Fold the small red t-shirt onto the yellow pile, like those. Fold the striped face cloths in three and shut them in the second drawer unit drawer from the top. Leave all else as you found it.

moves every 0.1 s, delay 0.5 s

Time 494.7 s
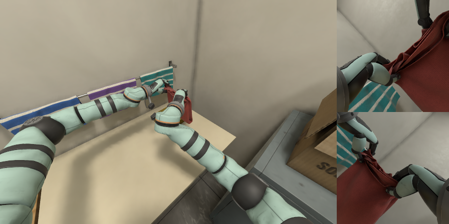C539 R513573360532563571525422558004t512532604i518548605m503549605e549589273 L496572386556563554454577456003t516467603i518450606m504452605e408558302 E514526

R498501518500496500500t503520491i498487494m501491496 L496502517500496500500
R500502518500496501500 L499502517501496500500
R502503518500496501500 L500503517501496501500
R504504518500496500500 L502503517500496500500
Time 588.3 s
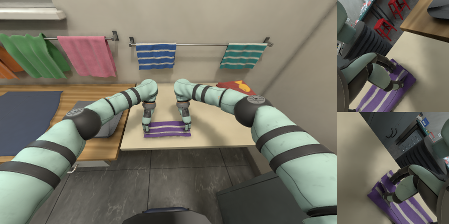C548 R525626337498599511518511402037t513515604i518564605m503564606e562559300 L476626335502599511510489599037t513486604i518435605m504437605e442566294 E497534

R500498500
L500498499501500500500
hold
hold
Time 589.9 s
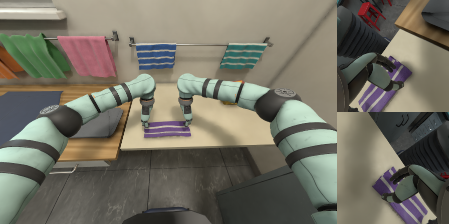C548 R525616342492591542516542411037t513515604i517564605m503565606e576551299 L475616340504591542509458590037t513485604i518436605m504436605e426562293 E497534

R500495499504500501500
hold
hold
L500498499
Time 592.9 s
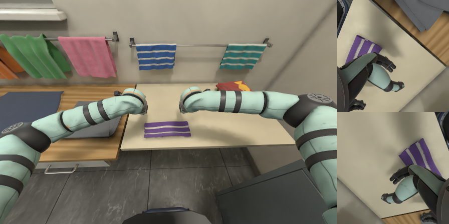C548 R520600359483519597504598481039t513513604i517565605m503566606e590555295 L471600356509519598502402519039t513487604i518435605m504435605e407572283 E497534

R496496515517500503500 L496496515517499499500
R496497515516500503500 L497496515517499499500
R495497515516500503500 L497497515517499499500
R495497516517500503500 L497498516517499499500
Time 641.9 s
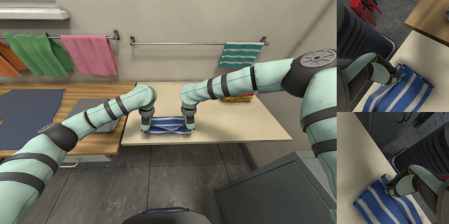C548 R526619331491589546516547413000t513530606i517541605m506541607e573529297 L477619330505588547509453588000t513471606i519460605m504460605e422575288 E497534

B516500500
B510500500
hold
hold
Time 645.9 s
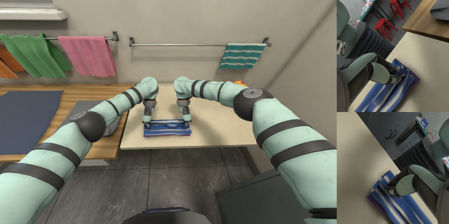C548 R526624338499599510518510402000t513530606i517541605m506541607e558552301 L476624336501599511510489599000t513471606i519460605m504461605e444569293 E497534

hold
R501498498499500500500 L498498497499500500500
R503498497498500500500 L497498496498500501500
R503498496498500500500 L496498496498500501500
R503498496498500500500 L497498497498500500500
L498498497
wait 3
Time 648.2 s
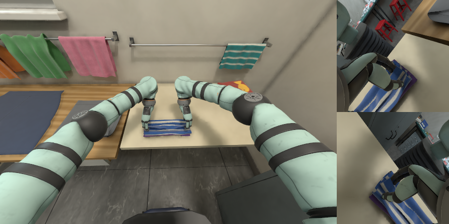C548 R527624340498599511518511402039t513513605i518565605m503565605e560557301 L475624337501599510510490599038t513486605i518435605m504435605e446568293 E497534

R500498500501500500500e495504500
hold
R501498498
hold
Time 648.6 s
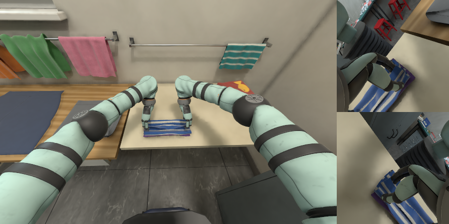C548 R527624341498599513518513403041t513513605i518566606m503566605e560559300 L475624339501599512510488599039t513487604i517434606m504435605e446568293 E497534

hold
hold
hold
R499498500501500500500 L499497499502500499500
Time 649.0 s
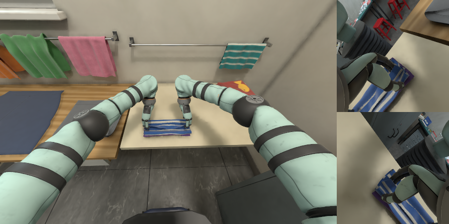C548 R526624342498599514518514403041t513513605i518566606m503566605e560559300 L475624340501599513510487599039t513487604i517434606m504435605e447567293 E497534

R499498502502500500500 L500497501503500499500
R499497503504500501500 L500497502504501500500
R499497504505500501500 L500497504505500500500
R499497505505500501500 L500497505506500499500
R499497506506501501500 L500496505506500499500
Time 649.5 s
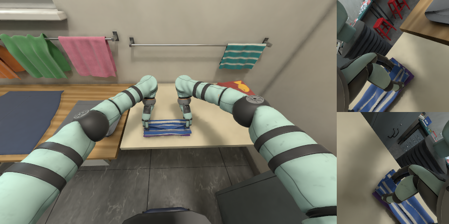C548 R526624342498599514518514403041t513513605i518566606m503566605e560559300 L475624340501599514510486599039t513487604i517434606m504435605e446568293 E497534

R499497506506501501500 L499496505506500499500
R499496505505500501500 L499497505506500499500
R499496505505500501500 L500497504505500499500
R499496505505500501500 L500496504505500500500
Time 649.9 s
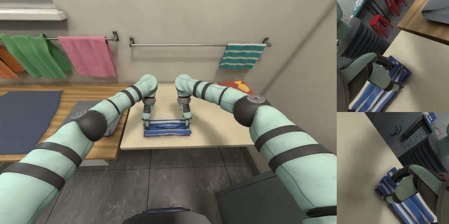C548 R526624345496598520518521404041t513513605i518566606m503566605e561558300 L475623343502598521510479597039t513487604i517434606m504435605e445568293 E497534

R499496505505500501500 L500496505505500500500
R499496506506500501500 L500496505505500499500
R500496506506500501500 L500496505506500499500
R500496505505500501500 L499495505506500500500
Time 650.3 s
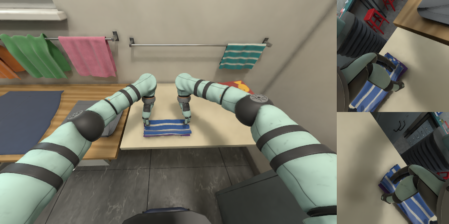C548 R525623348495596528517529406041t513513605i518566606m503566605e562558300 L475623346503596529510471595039t513487604i517434606m504435605e443568293 E497534

R500496503504500501500 L500495503504500500500
R500497502503500501500 L500496501503500499500
L500498500
R500498499
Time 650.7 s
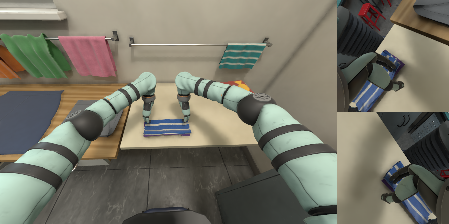C548 R525622352494593536517537408041t513513605i518566606m503566605e564557300 L476622350504593537509463593039t513487604i517434606m504435605e441568293 E497534

hold
hold
R500494500504500500500t500496500i500504500m500504501 L499493500503500500500t500505500i500496500m500496500
R500489501508500501500 L499489502507500500500
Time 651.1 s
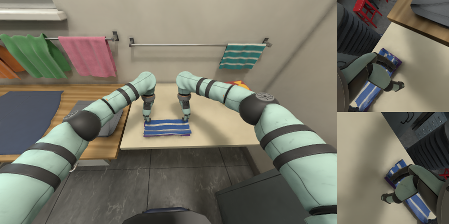C548 R525621354493591540516541410041t513513605i518566606m503566605e565557300 L476621351505591541509459591039t513487604i517434606m504435605e440568293 E497534

R500484503511499502500m500503500 L499485503512499499500t500504500
R500481505514499503500 L500482505515499499500m500498500
R500481506516501503500 L500482506516500499500
R502483507516502503500 L502484507516501498500
R504485508516501503500 L503484508516501498500
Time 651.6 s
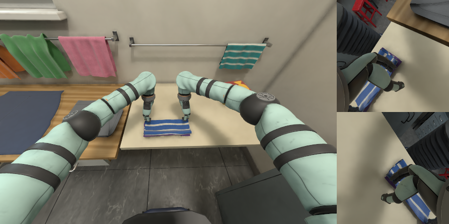C548 R525620354493590544516544412044t513511605i518568606m503568605e568555300 L476619352505590544509456589043t513489605i517432606m504433605e438568293 E497534

R506485508516501503500 L504485509516501498500
R508486508516501503500e517495495 L506486509517501498500
R508487508516501502500 L508486509517501498500
R509487509517502502500 L508487509516501498500
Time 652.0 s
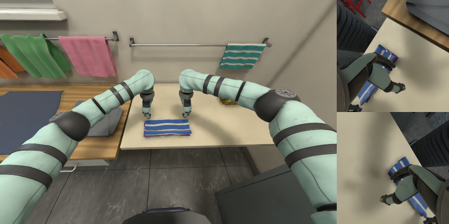C548 R525612358490578562514563424048t513509605i518570606m503570605e577552299 L476612356506578563508437577048t513491605i518431606m504430605e430568292 E497534

R509489510517502503500 L508489509516501498500
R508490511516501503500 L509490509517502498500
R508489512516500503500 L509490509517502497500
R509490513516500502500 L509490509516502497500
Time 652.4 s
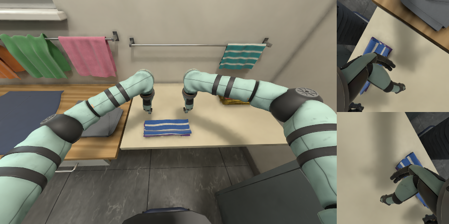C548 R528606362488560579510580441048t513509605i518570606m503570605e585549297 L478606361509559580507419559048t513491605i518431606m504430605e426570291 E497534

R508491515516500502500 L509491509516502497500
R508492516517500502500 L510491509517502497500
R509491517517500502500 L510491510517502497500
R510491519517499503500 L511492510516502497500
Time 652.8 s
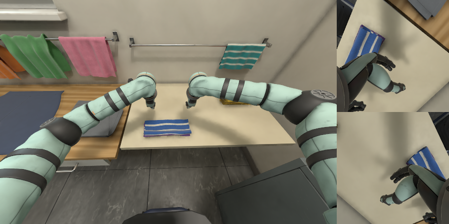C548 R531601368488537592505593463048t513509605i518570606m503570605e591551294 L482601366512537592505407537048t513491605i518430606m504430605e425573290 E497534

R509492520517499503500 L512492510516502496500
R509493521517500502500 L513493510517503496500
R510493522516500502500 L513494510517503497500
R511494523516500502500 L513494511516502497500
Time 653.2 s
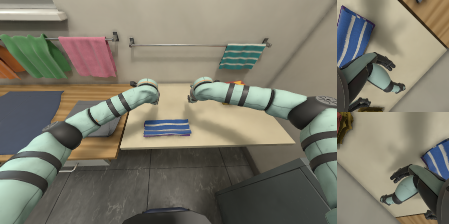C548 R535597376487513598502599487048t513509605i518570606m503570605e595554292 L487597371516513598501401513048t513491605i518430606m504430605e425576289 E497534

R510494525517500502500 L514494511516502497500
R510495526517500503500 L515495511517502497500
R511496525516499503500 L514495510516502496500
R509497520514500502500 L512496508513502497500
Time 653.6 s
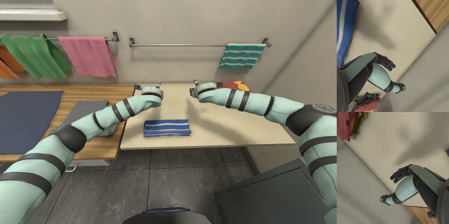C548 R539593386486488598499599512048t513509605i518570606m503570605e595561291 L493593377520488597496401488048t513491605i518430606m504430605e428579288 E497534

R506497514510500501500 L509498505509501498500
R503498507505500500500 L504499501505500499500
hold
hold
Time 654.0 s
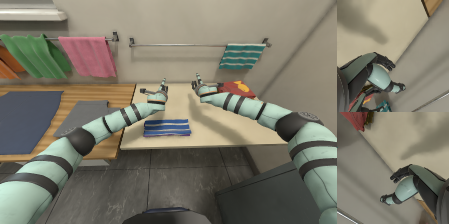C548 R544590397487464592495593536048t513509605i518570606m503570605e591569291 L500590382521464591491407465048t513491605i518430606m504430605e435583288 E497534

L499498499
hold
hold
hold
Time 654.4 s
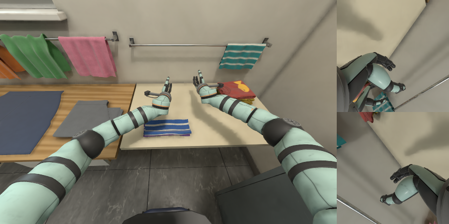C548 R547589403487453587494588546048t513509605i518570606m503570605e587573291 L503589384522453585488412454048t513491605i518430606m504430605e439584287 E497534

L498498500
hold
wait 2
R499498499e497495504
Re497485507
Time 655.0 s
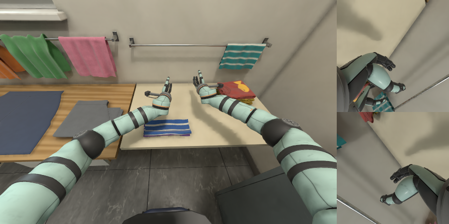C548 R547590403487453587494588546048t513509605i518570606m503570605e587574291 L503589384522453586488412454048t513491605i518430606m504430605e439584287 E497534

Re496478508
Re494475508
Re491475509
Re489475508
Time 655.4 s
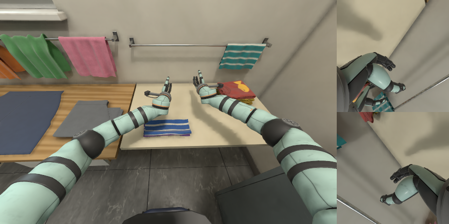C548 R547589403487453587494588546048t513509605i518570606m503570605e587572292 L503589384522453586488412454048t513491605i518430606m504430605e439584287 E497534

Re487477508
Re484478508
Re482479507
Re479480507
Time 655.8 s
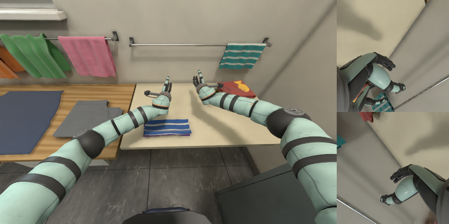C548 R546589403487453587493588547048t513509605i518570606m503570605e587565294 L503589384522453586488412454048t513491605i518430606m504430605e439584287 E497534

Re480484505
hold
hold
hold
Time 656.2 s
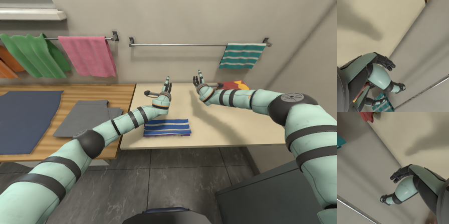C548 R546589403487453587493588547048t513509605i518570606m503570605e581551298 L503589384522453586488412454048t513491605i518430606m504430605e439584287 E497534

hold
hold
B503499497
B512496488
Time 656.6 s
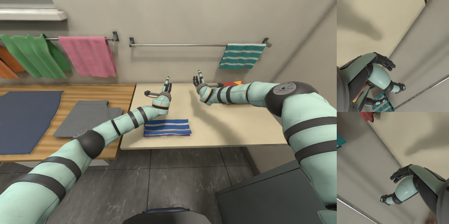C548 R547589403487453587494588547048t513509605i518570606m503570605e577546299 L503589384522453586488412454048t513491605i518430606m504430605e439584287 E497534

B523492477
B533489466
B541486458
B548483451
B551481447
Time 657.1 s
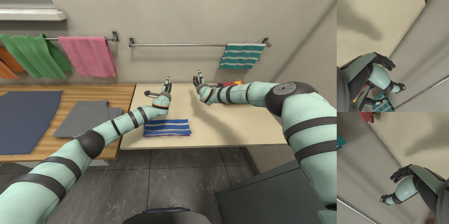C548 R547589403487453587494588547048t513509605i518570606m503570605e578547301 L503589385521453585488412454048t513491605i518430606m504430605e441584290 E497534

B552480446
B550481449
B546483453
B539486459
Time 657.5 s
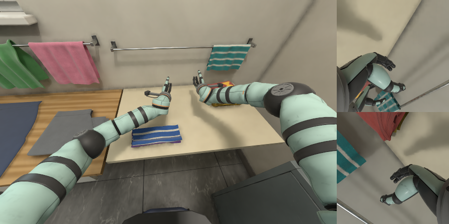C548 R547590404487453587494588546048t513509605i518570606m503570605e580547301 L503590385521453586488412455048t513491605i518430606m504430605e442584292 E497534

B530490468
B520493480
B509497491
hold
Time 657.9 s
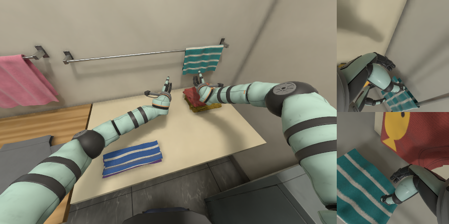C548 R546590403487453588493588546048t513509605i518570606m503570605e579546299 L503590384522453586488412455048t513491605i518430606m504430605e441584290 E497534

hold
hold
hold
hold
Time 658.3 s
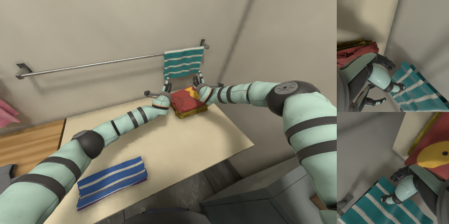C549 R546590402487453587493588546048t513509605i518570606m503570605e577546297 L502589383522453586489412455048t513491605i518430606m504430605e438584286 E497534

hold
hold
E500499
E496488
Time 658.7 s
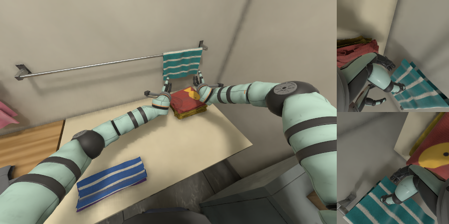C548 R547589403487453587494588547048t513509605i518570606m503570605e577547300 L503589384522453585488412454048t513491605i518430606m504430605e439584288 E497534

E491472
E488463
E490470
hold
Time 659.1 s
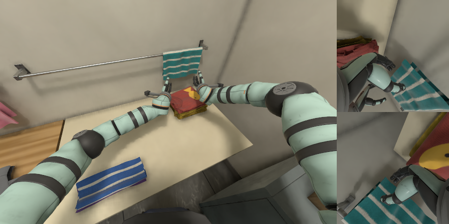C548 R546589403487453587494588546048t513509605i518570606m503570605e577546299 L503589384522453586488412454048t513491605i518430606m504430605e439584287 E497534

hold
hold
hold
hold
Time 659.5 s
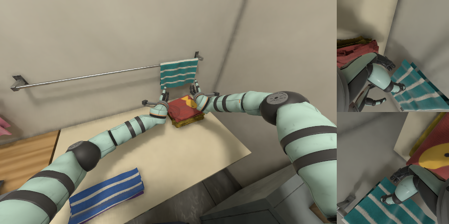C542 R540592403484453587492588546048t513509605i518570606m503570605e574549300 L497592383519453586490412454048t513491605i518430606m504430605e437586284 E495528

hold
R500499499 L499499500
R499501501 L499501502501499500500
R499502503501500500500 L498503504501498500500
R499503503502499501500 L498504506501497500500
R499503504 L498503506501497500500
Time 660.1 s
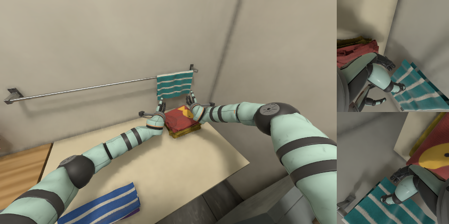C540 R538593403483453587491588546048t513509605i518570606m503570605e573550301 L495593383518453586491412454048t513491605i518430606m504430605e436587283 E494526

R499502504501500500500 L497502506501497499500
R497501504501500500500 L496501506501497499500
R496499505502499500500 L496500507501497500500
R496498506 L496499507
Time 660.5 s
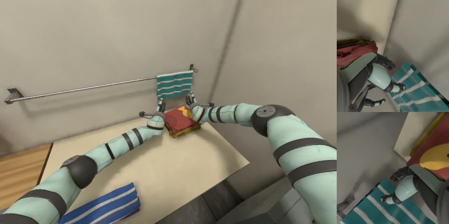C540 R538594405482452586491588547048t513509605i518570606m503570605e572553301 L495595385515452586492412453048t513491605i518430606m504430605e439587283 E494526

R496499506500500500500 L495498507
R495498506 L495498507
R495497506 L495498507
R495498506 L495498507
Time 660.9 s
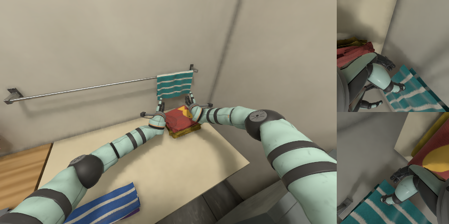C540 R537596408482451585490587548048t513509605i518570606m503570605e570556301 L494596388512450586493413451048t513491605i518430606m504430605e443587283 E494526

R495498506 L495497506
R495498506 L495498506
R496496504 L495497506
R498493500 L497493502
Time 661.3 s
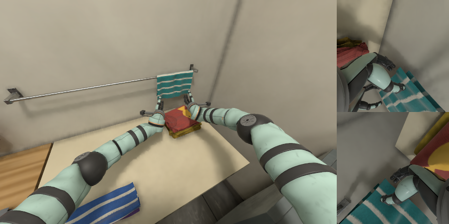C540 R535596412482450585490587549048t513509605i518570606m503570605e564561302 L492596393511450586494413451048t513491605i518430606m504430605e447584284 E494526

R499489497 L499490498
R500487495 L499487497
R500486495 L499487497
R501488494 L500489496
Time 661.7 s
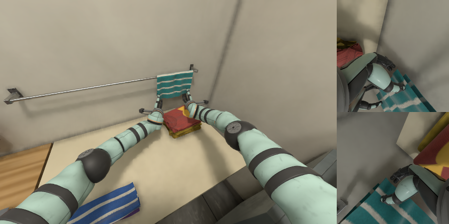C540 R533596416481450585490587549048t513509605i518570606m503570605e558567301 L490596396511450586494413451048t513491605i518430606m504430605e449582285 E494526

R502491492 L501491493
R503494490 L502494491
R503495489 L503496490
R503496490 L503497491
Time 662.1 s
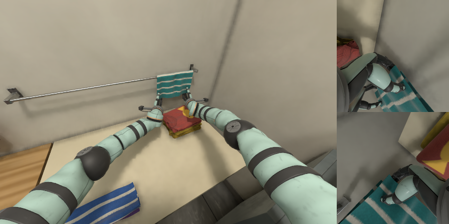C540 R533592416482450585490587549048t513509605i518570606m503570605e557564301 L490592397511451586494413451048t513491605i518430606m504430605e448580286 E494526

R502496492 L502497493
hold
R499498497
hold
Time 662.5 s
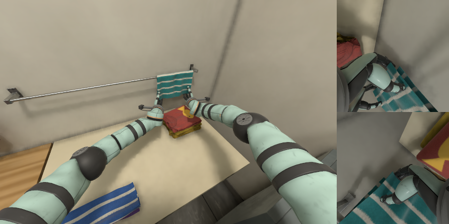C540 R535590414482450585490587549048t513509605i518570606m503570605e564558302 L491590394511451586494413451048t513491605i518430606m504430605e445581286 E494526

R500498497
hold
hold
hold
hold
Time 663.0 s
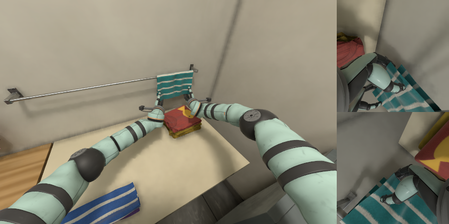C540 R535590412482450585490587549048t513509605i518570606m503570605e566556302 L492590393511450586494413451048t513491605i518430606m504430605e445582285 E494526

hold
L500498497
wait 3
Rt500506500i500495500m500495500 Lt500494500i500504500m500505500
R500498497 L500499498
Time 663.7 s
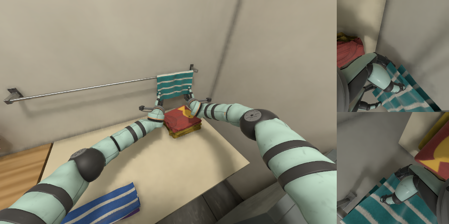C540 R535590412482450585490587549048t513509605i518570606m503570605e566556302 L492590393511450586494413451048t513491605i518430606m504430605e445582285 E494526

R500499497i500495500m500495500 Li500505500m500505500
Rt500504500i500495500m500495500 L500499498t500496500i500505500m500505500
R499499498t500504500i500494500m500495500 L500499498501500500500t500496500i500506500m500505500
Rt500504500i500494500m500495500 L500499498t500496500i500506500m500505500
Rt500505500i500494500m500495500 L500499498t500496500i500506500m500505500
